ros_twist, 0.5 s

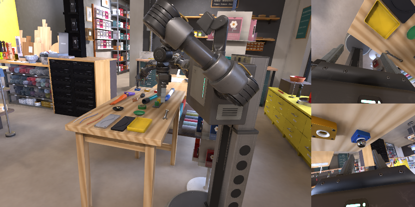R 374 -954 928, 26 -72 -65, 94 35 -1, 54. L 316 -21 1047, 0 0 -100, 0 -100 0, 110. Base. Camera 485 915 1304, -15 -94 -30, -99 14 5

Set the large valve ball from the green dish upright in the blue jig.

right_twist: {linear: {x: -0.024, y: 0.064, z: 0.119}, angular: {x: 0.00, y: 0.00, z: 0.00}}
right_gripper: {position: 0.054}
left_twist: {linear: {x: 0.000, y: 0.000, z: 0.000}, angular: {x: 0.00, y: 0.00, z: 0.00}}
left_gripper: {position: 0.110}
cmd_vel: {linear: {x: 0.000, y: 0.000}, angular: {z: 0.000}}
